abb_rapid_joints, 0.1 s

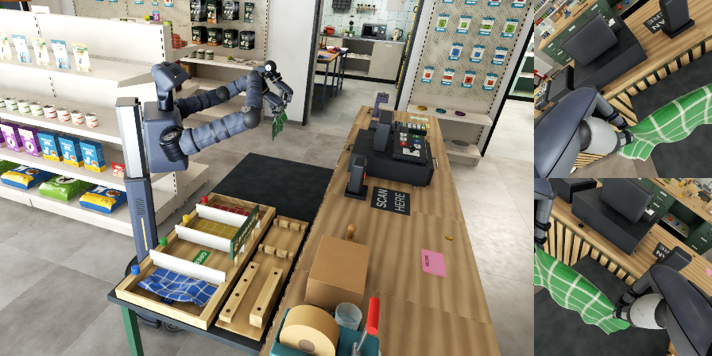R joints 112 10 -80 80 70 -101 95, 587 17 365, 9 18 -98, 90 -44 0, 0, tips 15 42 126, 17 55 127, 7 45 63, -10 43 56, -22 42 51. L joints 98 22 -55 53 79 -88 -3, 686 151 364, -4 -6 -100, -83 56 0, 0, tips 15 -39 126, 17 -52 126, 6 -45 63, -10 -43 56, -22 -42 51. Torso joints 632. Base. Camera 16 -1577 929, 28 83 -49, 95 -30 5
T_ROB_R: MoveAbsJ [111.7,10.2,-79.8,80.1,70.1,-100.9,95.1], vmax, fine, tool0;
T_ROB_R: g_MoveTo 0.0;
T_ROB_R: Set_thumb [15.1,42.3,125.6];
T_ROB_R: Set_index [16.8,54.7,126.5];
T_ROB_R: Set_middle [6.5,44.9,62.8];
T_ROB_R: Set_ring [-9.8,43.2,55.6];
T_ROB_R: Set_little [-21.9,41.7,50.9];
T_ROB_L: MoveAbsJ [98.0,22.4,-55.1,53.5,78.6,-87.9,-2.9], vmax, fine, tool0;
T_ROB_L: g_MoveTo 0.0;
T_ROB_L: Set_thumb [14.8,-38.7,125.6];
T_ROB_L: Set_index [16.5,-51.7,125.7];
T_ROB_L: Set_middle [6.4,-45.0,62.9];
T_ROB_L: Set_ring [-10.0,-43.1,55.8];
T_ROB_L: Set_little [-22.0,-42.0,50.7];
Set_torso [632.4];
Set_base [0.0,0.0,0.0];

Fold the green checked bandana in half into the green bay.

T_ROB_R: MoveAbsJ [111.6,10.3,-79.7,80.2,70.2,-100.9,95.1], vmax, fine, tool0;
T_ROB_R: g_MoveTo 0.2;
T_ROB_R: Set_thumb [17.3,68.7,114.7];
T_ROB_R: Set_index [20.8,27.5,114.5];
T_ROB_R: Set_middle [6.5,44.4,63.1];
T_ROB_R: Set_ring [-9.9,42.8,55.7];
T_ROB_R: Set_little [-21.3,41.2,51.2];
T_ROB_L: MoveAbsJ [98.0,22.4,-55.2,53.4,78.6,-87.9,-2.9], vmax, fine, tool0;
T_ROB_L: Set_thumb [17.8,-65.7,114.5];
T_ROB_L: Set_index [21.5,-26.5,113.6];
T_ROB_L: Set_middle [6.5,-45.0,62.8];
T_ROB_L: Set_ring [-10.2,-43.4,55.7];
T_ROB_L: Set_little [-21.7,-42.0,50.6];
Set_base [0.0,0.0,-0.3];
